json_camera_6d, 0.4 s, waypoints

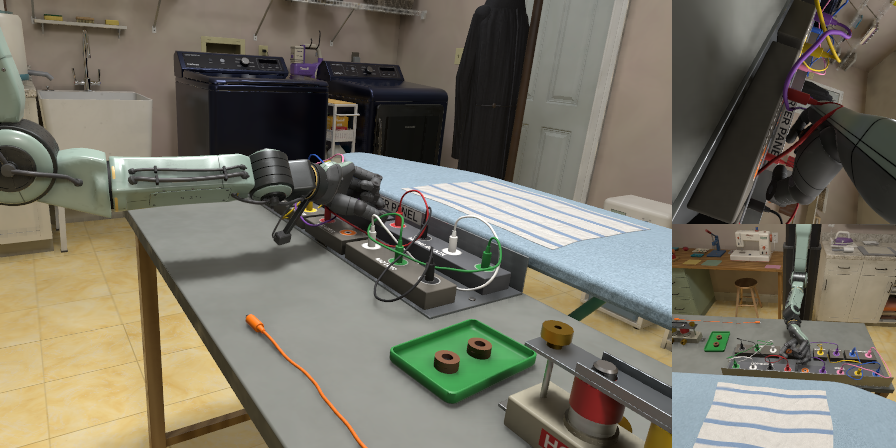R 97 -25 961, 92 35 16, -1 -38 92, 26, tips 22 25 129, 22 88 130, 8 52 90, -13 49 80. Base. Camera 329, 6 -95 -31
{"arm": {"position": [0.097, -0.025, 0.961], "rotation": [-0.383, 0.855, 0.350, -0.011, -0.383, 0.924], "gripper": 0.026, "thumb": [0.022, 0.025, 0.129], "index": [0.022, 0.088, 0.130], "middle": [0.008, 0.052, 0.090], "ring": [-0.013, 0.049, 0.080]}, "base": [0.000, 0.000, 0.000]}

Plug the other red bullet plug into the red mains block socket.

{"arm": {"position": [0.064, -0.026, 0.923], "rotation": [-0.523, 0.772, 0.361, 0.087, -0.373, 0.924], "gripper": 0.027, "thumb": [0.022, 0.025, 0.128], "index": [0.022, 0.088, 0.130], "middle": [0.008, 0.052, 0.090], "ring": [-0.013, 0.049, 0.080]}, "base": [0.000, 0.000, 0.000]}
